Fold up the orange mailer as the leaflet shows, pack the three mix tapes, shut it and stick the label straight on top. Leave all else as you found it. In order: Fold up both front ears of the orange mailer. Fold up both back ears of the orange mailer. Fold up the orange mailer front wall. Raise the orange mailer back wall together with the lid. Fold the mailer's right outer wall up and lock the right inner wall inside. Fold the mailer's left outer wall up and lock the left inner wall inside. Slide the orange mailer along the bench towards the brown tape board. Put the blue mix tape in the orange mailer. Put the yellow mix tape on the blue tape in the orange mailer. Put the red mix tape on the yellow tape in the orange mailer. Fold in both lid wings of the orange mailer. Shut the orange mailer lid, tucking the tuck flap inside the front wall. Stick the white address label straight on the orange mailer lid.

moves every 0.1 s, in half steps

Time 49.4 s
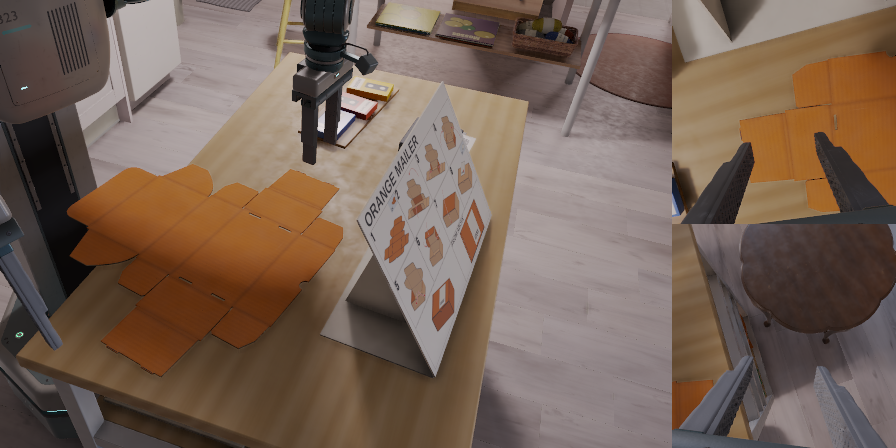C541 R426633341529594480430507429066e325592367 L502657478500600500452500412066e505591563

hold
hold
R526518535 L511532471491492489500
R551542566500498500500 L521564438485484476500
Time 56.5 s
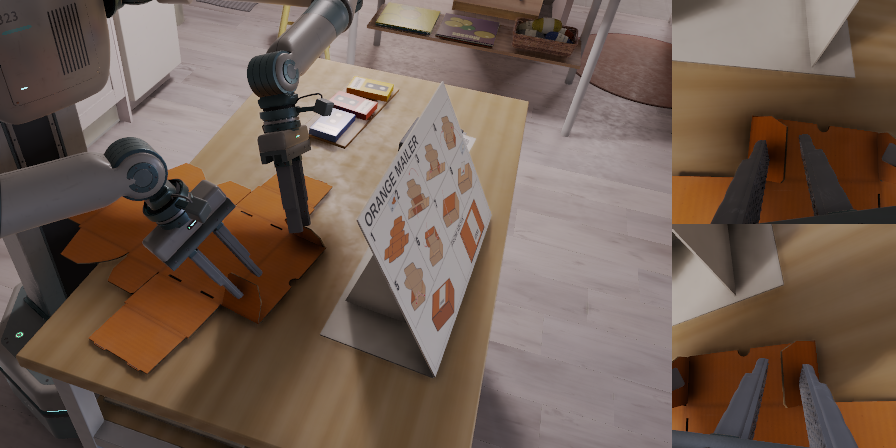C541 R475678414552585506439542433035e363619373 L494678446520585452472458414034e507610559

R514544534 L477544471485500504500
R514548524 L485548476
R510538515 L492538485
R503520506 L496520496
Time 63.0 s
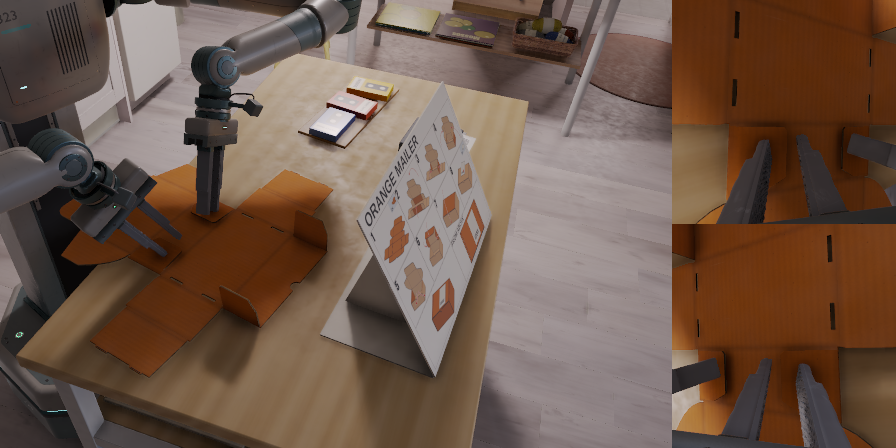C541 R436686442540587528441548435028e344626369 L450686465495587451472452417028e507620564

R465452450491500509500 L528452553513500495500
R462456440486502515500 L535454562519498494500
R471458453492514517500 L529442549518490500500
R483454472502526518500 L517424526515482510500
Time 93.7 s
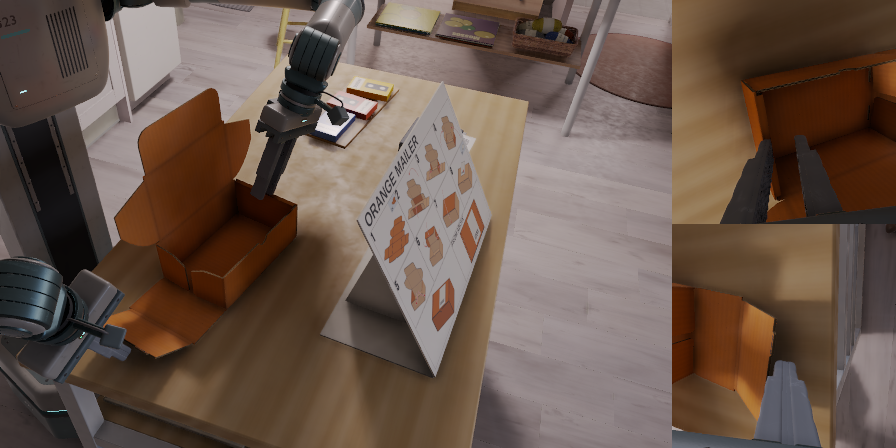C541 R432684382512591540455541421000e340622367 L476669460468593481454467418024e507611558

R547504582540496486500e525540509
R542486571525494497500
R536462560511494505500
R532438554499494512500
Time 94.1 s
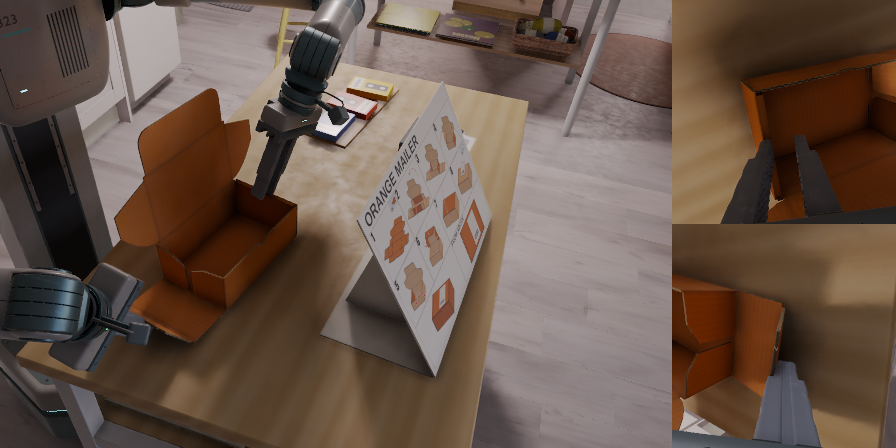C541 R438682394513583554458554427000e344626368 L476669460468593481454467418024e507611558

R532420556494494515520
R535420562492494515500
R535430564494496515540
R535452564497498512500
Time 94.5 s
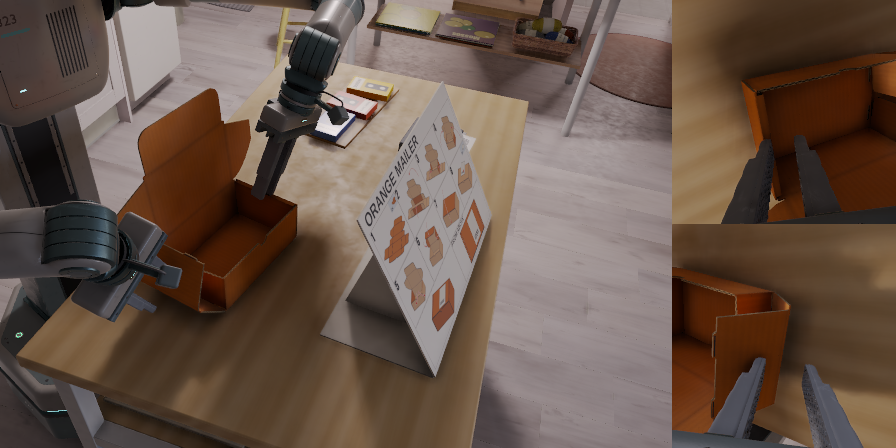C541 R443670402506587549457547423040e353618370 L476669460468593480454467418023e506611558

R527456547497500508517
R525466545e535476510
R527474547
R532484556
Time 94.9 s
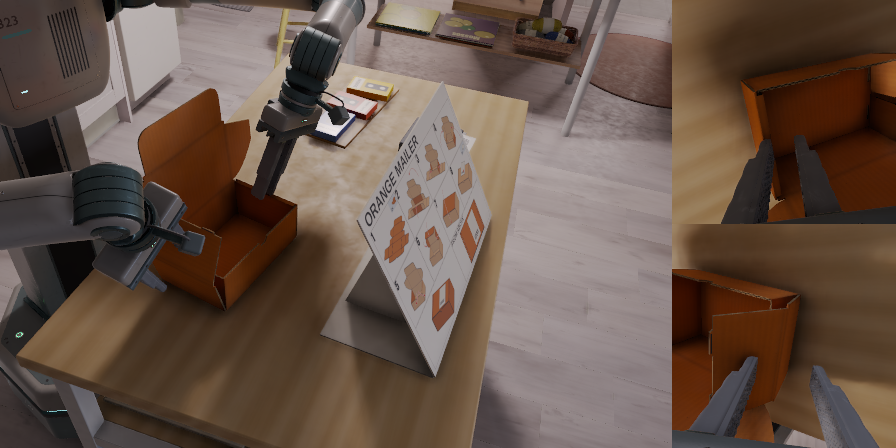C541 R447665410504588548456545422057e360614372 L476669460468593480454466418023e507611558

R536496560498500502500
R534512560496500502500
R530530554496500504500
R523552543
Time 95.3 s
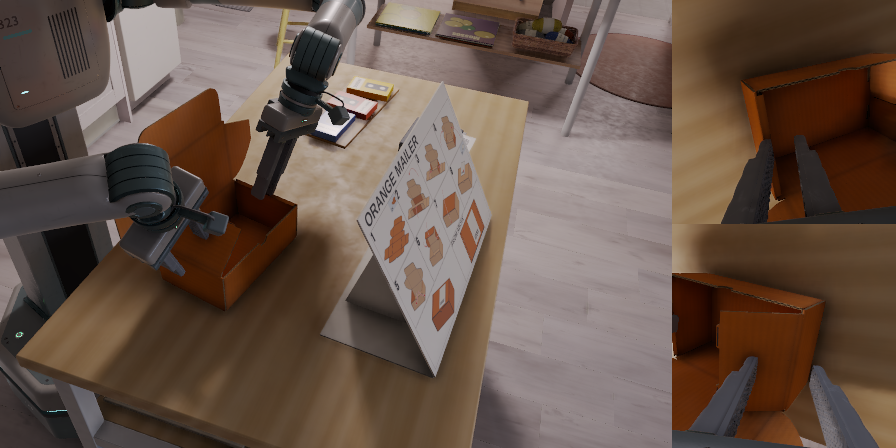C541 R452667419503589546455543421057e366614374 L476669460468593480454466418023e507611558

R519566530496500502500
R512566519485500508500
R507560513472500515496
R501552506461500522500e563472531
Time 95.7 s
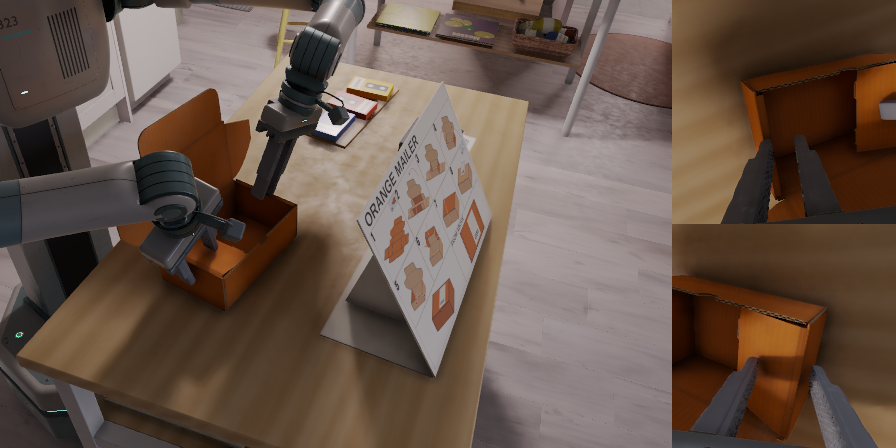C541 R454676422499592539453533418053e371617376 L476669460468593480454467418023e507611558

R498548500457500525491
R496546496455500527500
R497548494455500527495
R493542487457500525500
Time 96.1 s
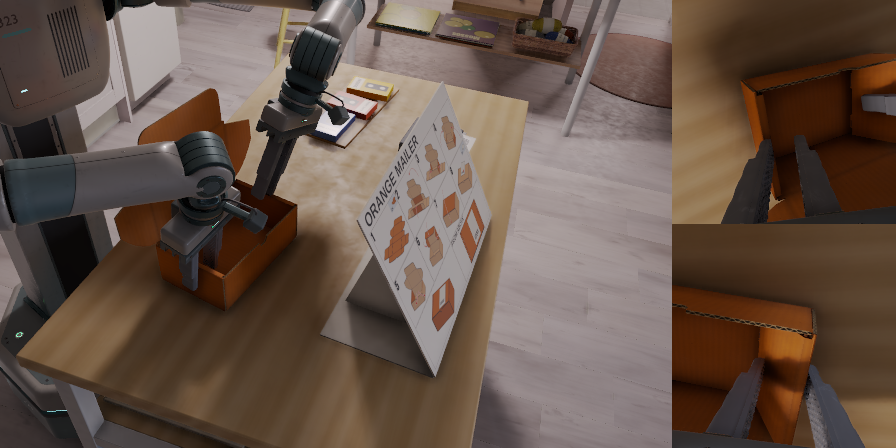C541 R454684421485598515451506413042e383611383 L476669460468593480454466418023e507611558

R490536483464500520494
R486522478474500513500
R486512478487500507490
R488502481494500503486
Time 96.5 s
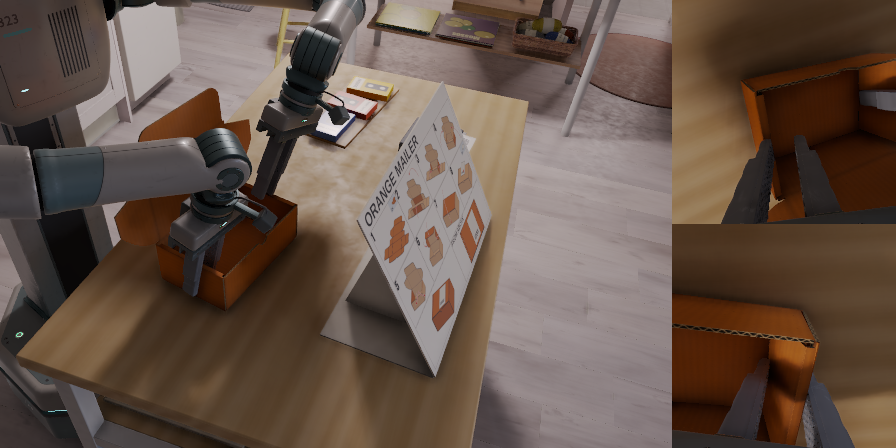C541 R453686419479598504451493413028e388610387 L476669460468592480454466418023e507611558

R490502483496500504490
R492502485498500502490
R495500489502500498490
R495502491506502497490
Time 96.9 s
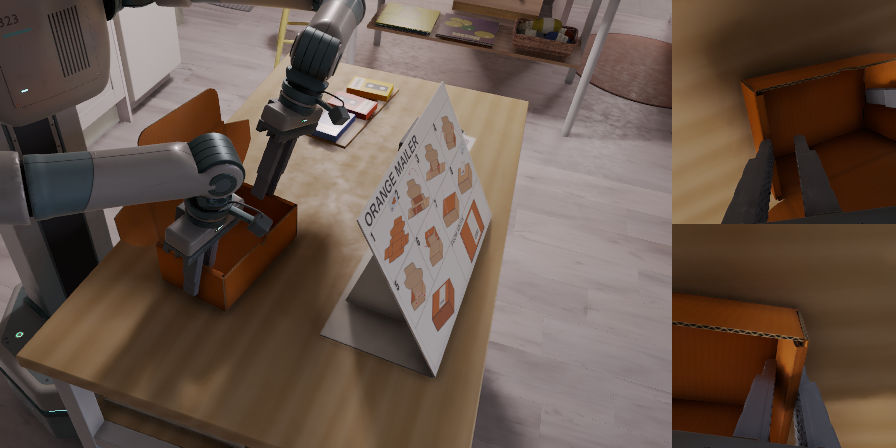C541 R452686418480598507451496413017e386610385 L476669460467592480454466418023e507611558

R496500496506502497491
R498500498504500496494
R500500498502500498495
R500500498500500500500
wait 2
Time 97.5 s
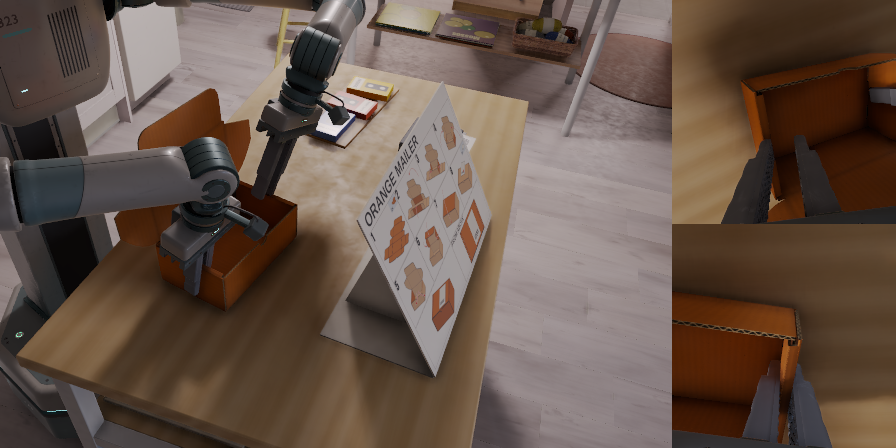C541 R452686418482598510450500413008e384611384 L476669460468592480454466418023e507611558

R498512498496500504500
R496522496489500505500
R496534496485500508500
R495544493483500510500
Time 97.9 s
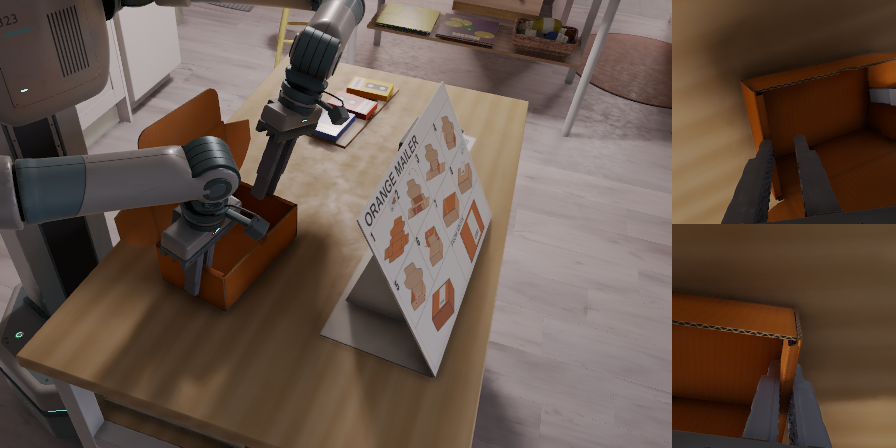C541 R452686418482598509451499413008e385611384 L476669460468592480454466418023e507611558

R495552493483500510500
R495560493483500510500
R495562493
R495558493
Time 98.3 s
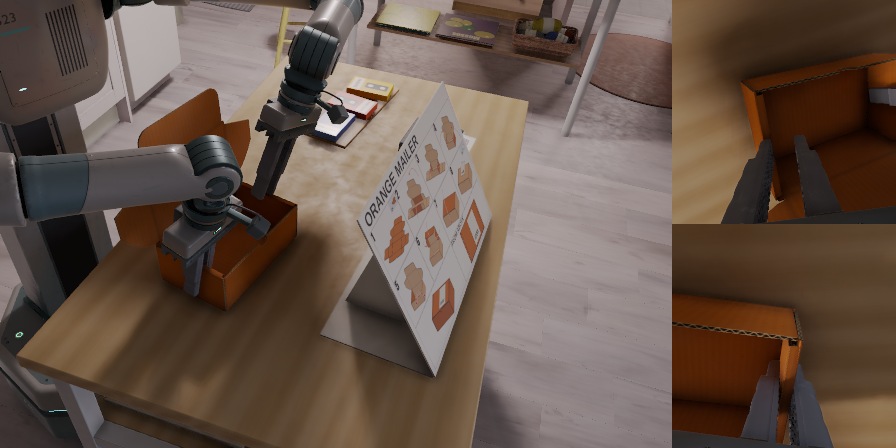C541 R452686418481598507450497413010e386611385 L476669460468593479454466418023e507611558

R495544493
R494528495487500511517
R494520495
R496506498
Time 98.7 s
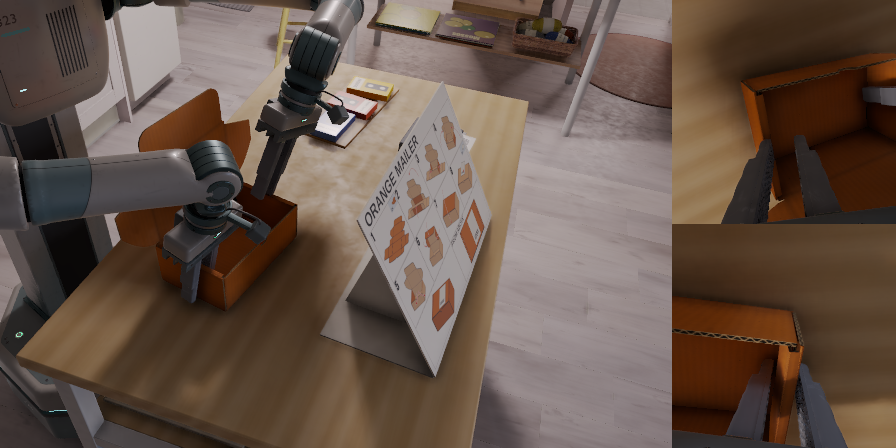C541 R452690417479598506450494413026e387613385 L476669460468593480454466418023e506611558

R500446502491500505500
R502406504496500500497e505436507
R502374504494500499500
R501374506490500501500
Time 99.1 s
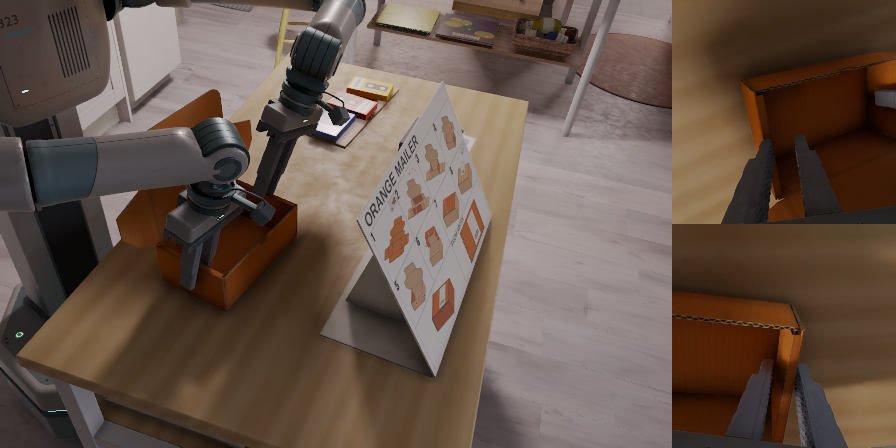C541 R452679418478598502450491414024e388605387 L476669460467592480454466418023e507611558

R508416517490500503500
R515464526
R514496524
hold
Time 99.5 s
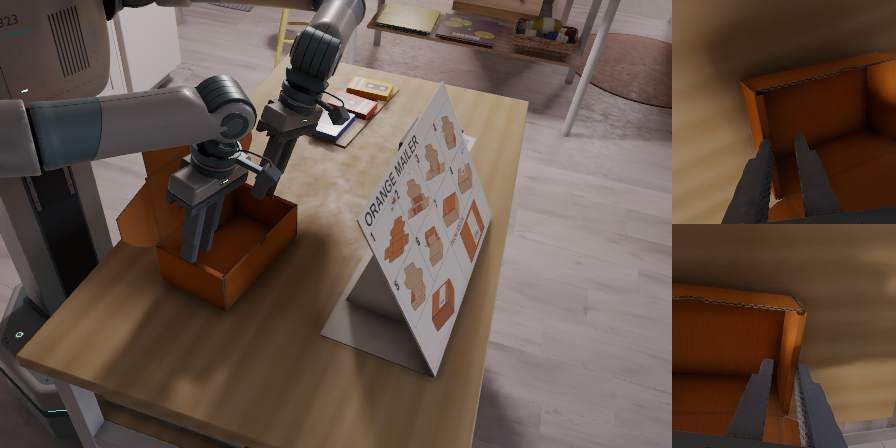C541 R454669421477597498451486414024e391598390 L476669460467592480454466418023e507611558

hold
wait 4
R500502498
R498502496
hold
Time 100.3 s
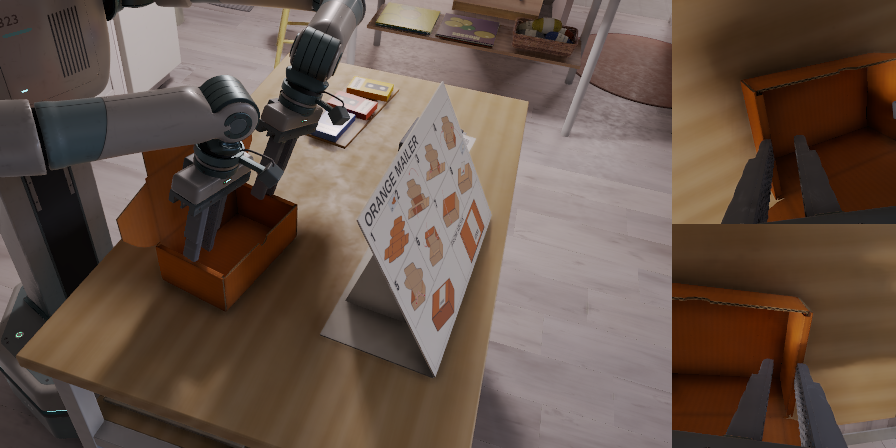C541 R454669421477597498451486414024e391598390 L476669460467592480454466418023e507611558

hold
hold
R500500500
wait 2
R500508500500498500500
R502518498
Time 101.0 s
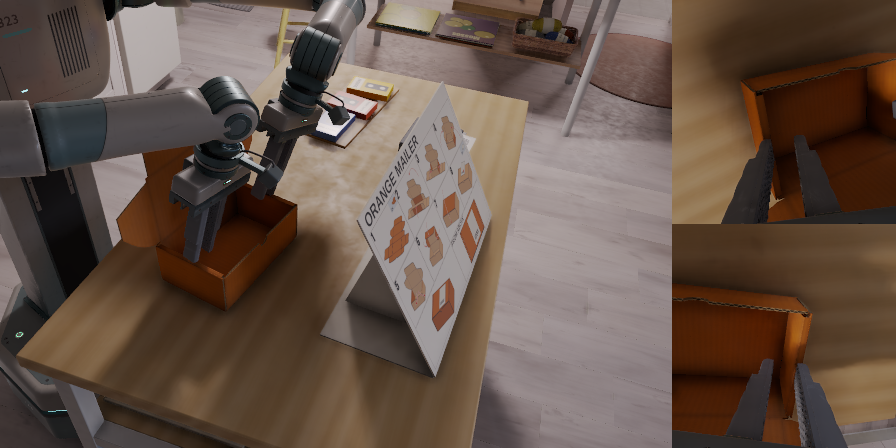C541 R454670421477597498451486414024e391599390 L476669460468592480454466418023e507611558

R502528498
R502534498
R500542498
R500548498 L496518500
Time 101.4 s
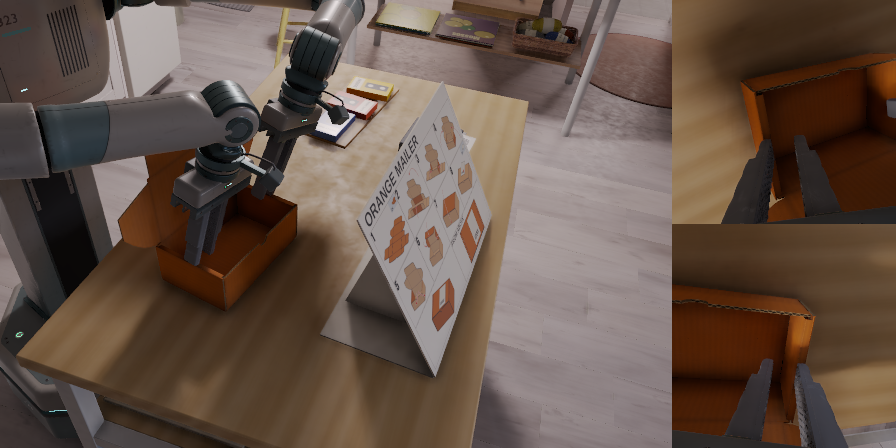C541 R454671421477597496451485414025e392600391 L476669460468592479454466418023e507611558

R500550498 L496500500
R500544498 L499482506
R498514496 L509476543
R497486494508500497500 L525476583e503488585
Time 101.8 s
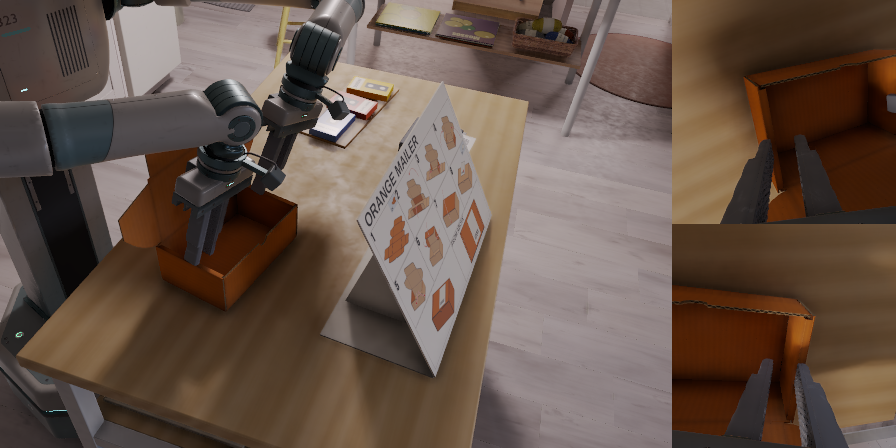C541 R454671421476597495451483414024e393600392 L477667463468593480454466418024e507610559

R492482483521500492500 L536484615502494502500e501490623
R485490474530500485500 L537490625502488502500e496496632
R480522478528500487500 L529492618506474503500e489496621
R483556488e467548470 L523494605510462505540e484496607
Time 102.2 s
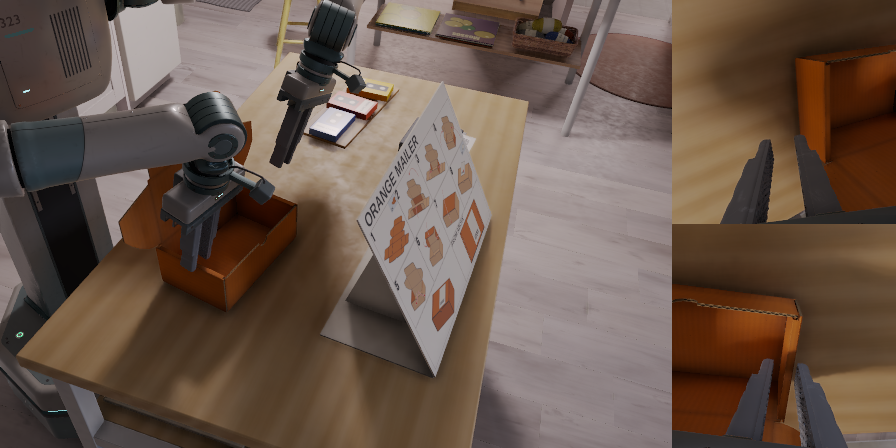C541 R453672418481598508451498413024e386601385 L483666482468592478462467414024e506609579

R490564495 L522498593511454505540
R498544498502500498476 L527500587511450505540
R500524500 L529502588513450506526
L527500587513448506500
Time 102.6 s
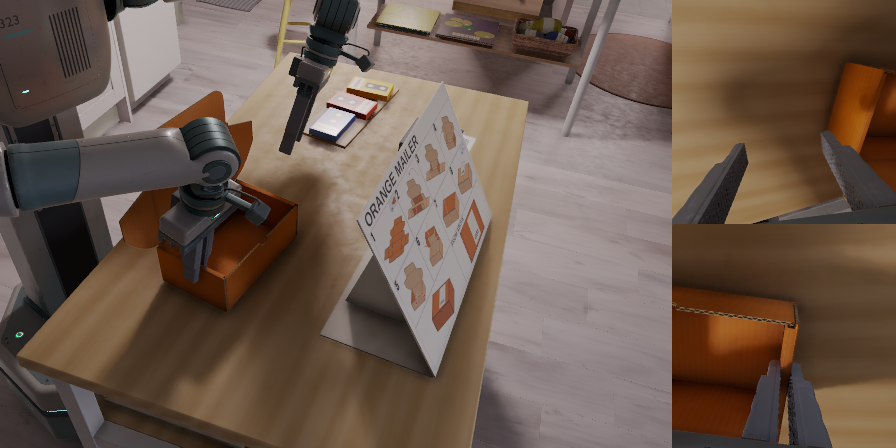C541 R453678417482598510451500413008e384606384 L487666496472593476487472405079e503609595

L525500585513448506500
R498508504 L525500585511448505500
R498506520500500500500 L527500585511448505500
R498504540 L527500585511448505500
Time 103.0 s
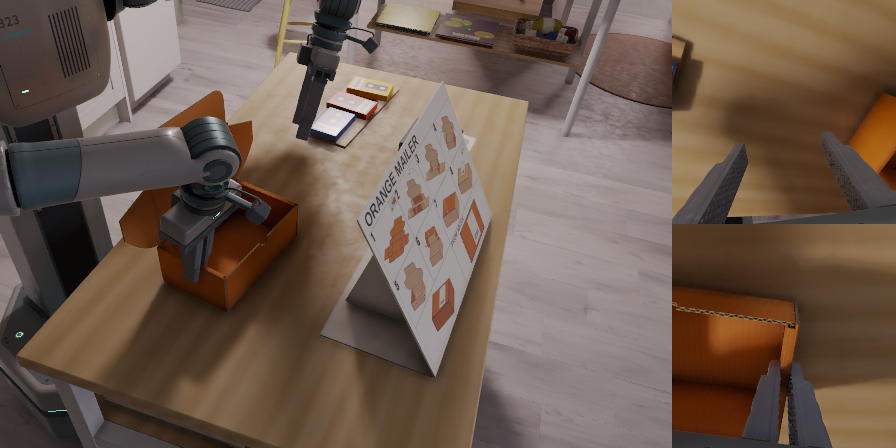C541 R453678418482598510451499413008e384606384 L492666510476594474516478404079e498609610

R499502566502498498500 L527500585511448505500
R497502582 L525498587511448505500
R498502594500496498500 L527498587511448505500
R497502602500496500500 L525498587513450506500
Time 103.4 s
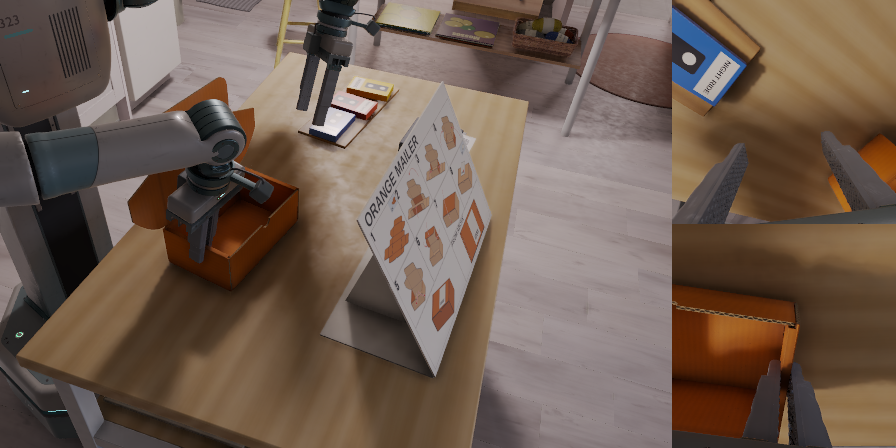C541 R453678431482598510452500412008e388607386 L496666524480594474544484411079e491610623

R498502612500496500500 L527500587513450506500
R499502619500496500500e552498542 L529502586513448506500
R498502625e557498549 L533504584511448505500
R498502629500496498500e559496553 L535508582511448505500
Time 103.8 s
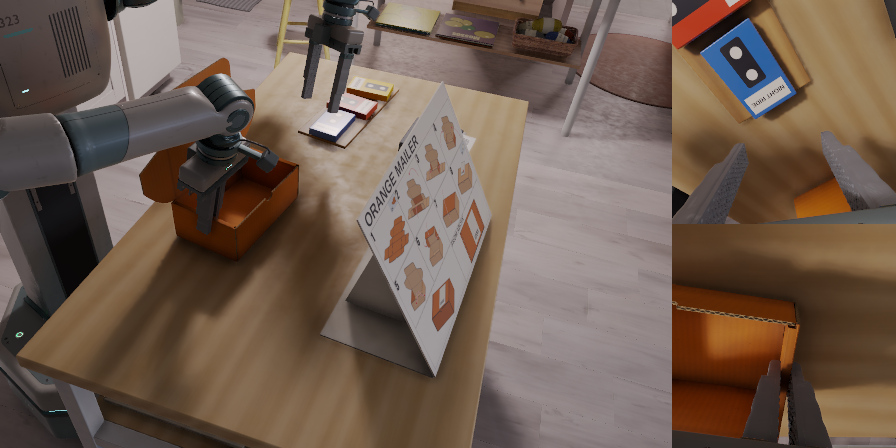C541 R453678449481598509454499411008e395606392 L501667537484596475567492426079e484611633

R498502629502496498500 L542516577511448505500
R498502629502496498500 L545526569511448505500
R497502622500496498500 L540538557511452505500
R497502616 L532546540512458503500
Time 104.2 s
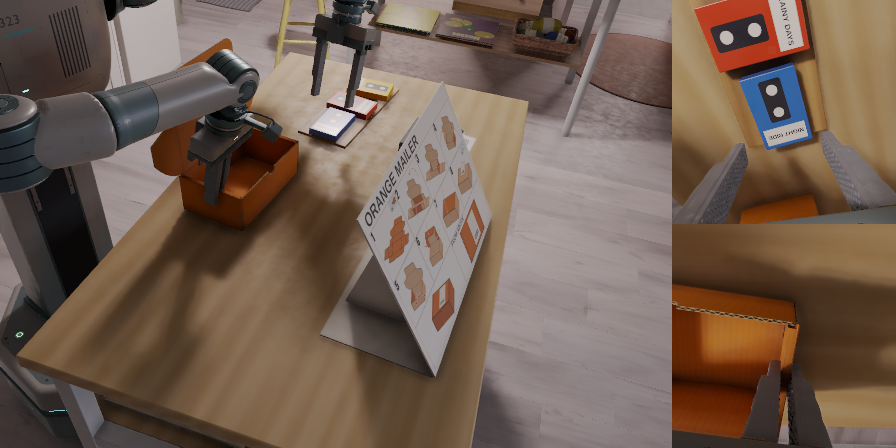C541 R453678468481598508457499410008e404606401 L508671548488596477585498447079e478612639

R498502608500496498500 L517538524508470503500
R497504600
R496506588
R498508574500498498500
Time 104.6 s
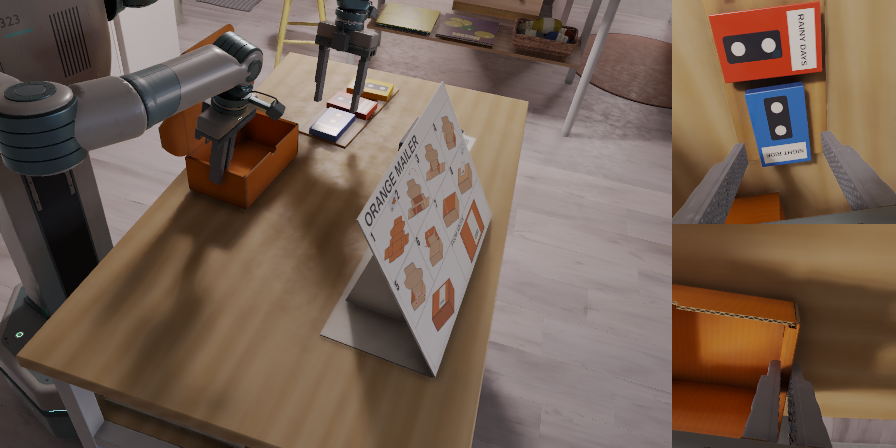C541 R453678483481598508458499409008e412606411 L510675550489597478590500456079e477612640

R498508552
R499508530502500498516
hold
hold
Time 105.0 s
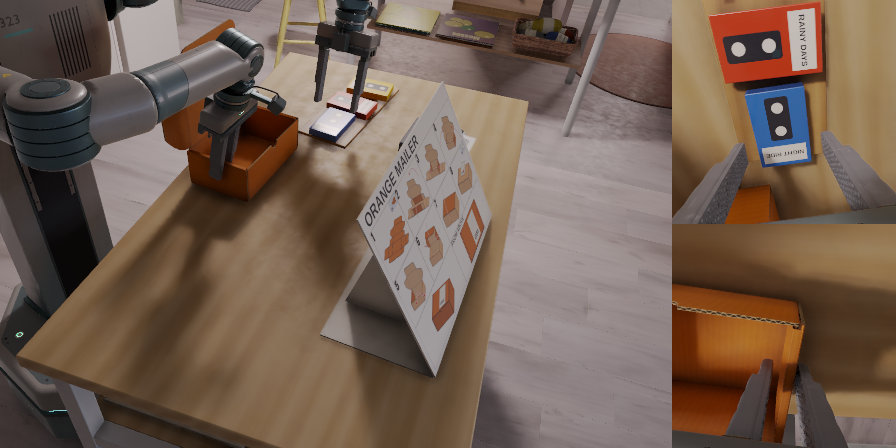C541 R453680488481598509459500409024e414607415 L510675550489597478590500456079e477613640

hold
R496494500
R496484500
R496468500
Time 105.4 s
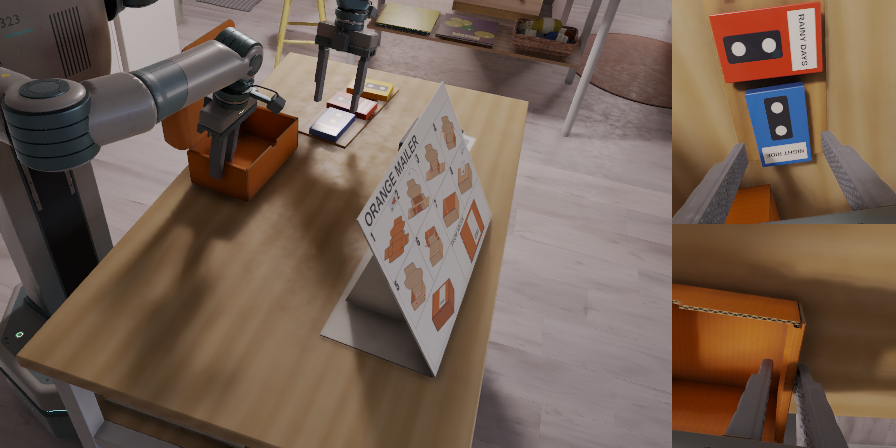C541 R452678488481598509458500409024e414607414 L510675550489597478590500456079e477612640

R498444500
R498424500500502500500
R496420496502512500500e492452497
R493428491504524502500e484460484
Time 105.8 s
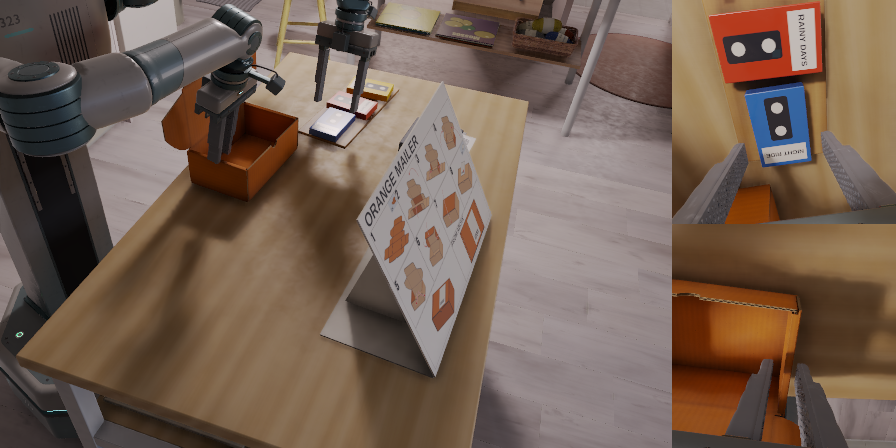C541 R453668488482598510456501410024e413601414 L510675550489597478590500456079e477612640

R493446487506538503500e477472473 L498498500
R492464483508546503500e473486467
R492476481508550503500e468492460
R492480479508552503500
